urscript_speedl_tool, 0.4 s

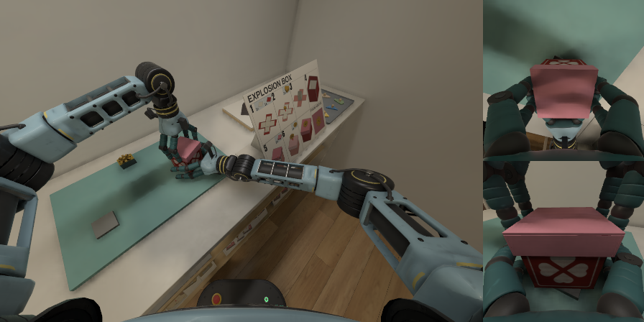R -193 435 390, -92 17 34, 35 0 94, 112, tips 19 -70 129, 19 71 129, -19 70 129, -19 -71 128. L -198 382 392, 2 100 0, 38 -1 93, 78, tips 19 48 132, 19 -47 132, -19 -47 132, -19 48 132. Base. Camera 1281, 0 75 66, 100 0 0

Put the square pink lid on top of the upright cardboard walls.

speedl(in_tool([-0.010, -0.005, -0.097, -0.13, -0.03, 0.02]), a=5) # right
rq_move(0) # right
set_thumb([0.000, 0.000, 0.000]) # right
set_index([0.000, 0.000, 0.000]) # right
set_middle([0.000, 0.000, 0.000]) # right
set_ring([0.000, 0.003, 0.001]) # right
speedl(in_tool([0.000, 0.000, 0.008, 0.01, 0.03, 0.00]), a=5) # left
rq_move(109) # left
set_thumb([0.000, 0.000, 0.000]) # left
set_index([0.000, 0.000, 0.000]) # left
set_middle([0.000, 0.000, 0.000]) # left
set_ring([0.000, 0.000, 0.000]) # left
set_base([0.000, 0.000, 0.000])
